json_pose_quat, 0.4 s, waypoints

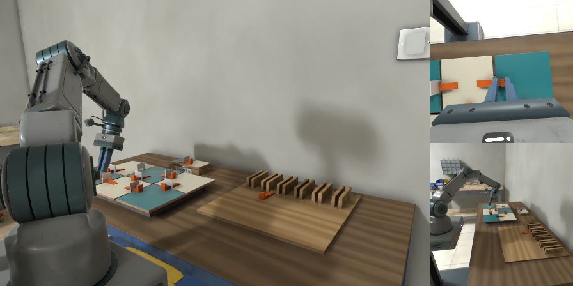R 425 460 905, -38 -1 -92, -1 100 -1, 14. Base. Camera -132 -457 1202, 78 59 -21, 60 -80 -2
{"arm": {"position": [0.425, 0.460, 0.905], "rotation": [0.195, 0.002, -0.981, 0.005], "gripper": 0.014}, "base": [0.000, 0.000, 0.000]}

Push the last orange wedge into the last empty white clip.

{"arm": {"position": [0.459, 0.397, 0.935], "rotation": [0.158, 0.092, -0.983, -0.014], "gripper": 0.029}, "base": [0.000, 0.000, -0.001]}
